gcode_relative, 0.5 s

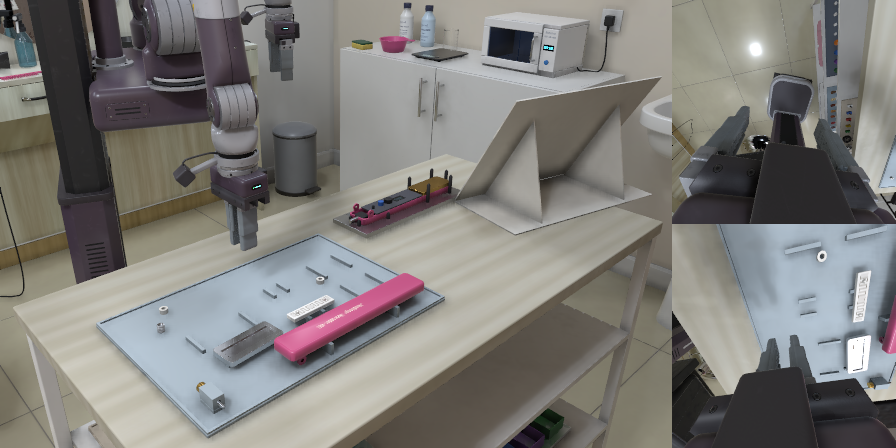R 101 -485 97, 1 1 -100, 38 -92 0, 18. L 333 107 236, 0 0 -100, 0 -100 0, 94. Base. Camera -70 -1414 572, 30 85 -43, 94 -34 0

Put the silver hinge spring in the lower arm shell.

T1 G91 G1 X-102.5 Y-58.9 Z-2.8 A0.4 B-0.2 C0.5 S18.2
